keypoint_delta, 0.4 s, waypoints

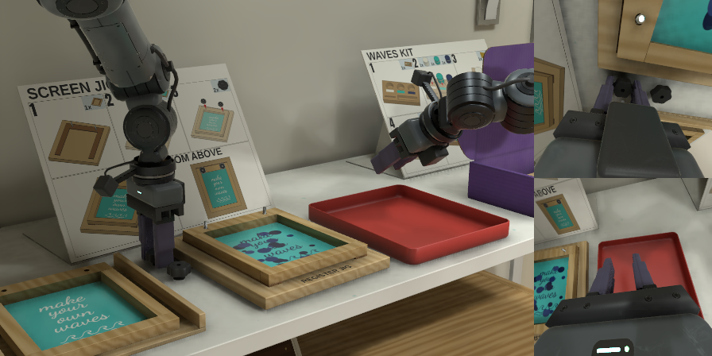R 206 327 1241, -47 62 63, 80 0 60, 34. L -175 435 1092, 0 100 0, 60 0 -80, 34. Base. Camera 450, 0 27 96, 100 1 0

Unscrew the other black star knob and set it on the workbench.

R500500500 L500501500509501487490500512 B500500500
